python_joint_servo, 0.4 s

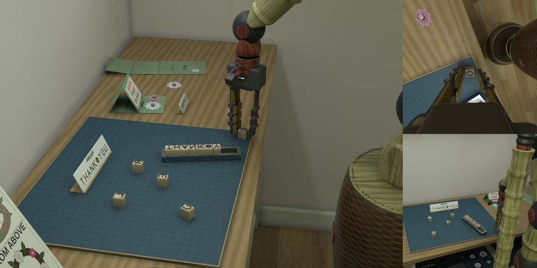R joints 18 -3 33 108 0 42 93, 457 -137 43, 0 0 -100, -93 36 0, 36. Torso joints 120. Base. Camera 331 1352 811, 14 -87 -47, -99 -16 1
arm.servo_j([0.313, -0.058, 0.576, 1.881, 0.001, 0.735, 1.630])
arm.gripper.move(0.036)
torso.move(0.120)
base.move(0.000, 0.000, 0.000)

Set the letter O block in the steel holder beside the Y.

arm.servo_j([0.312, -0.059, 0.576, 1.882, 0.001, 0.736, 1.631])
arm.gripper.move(0.020)
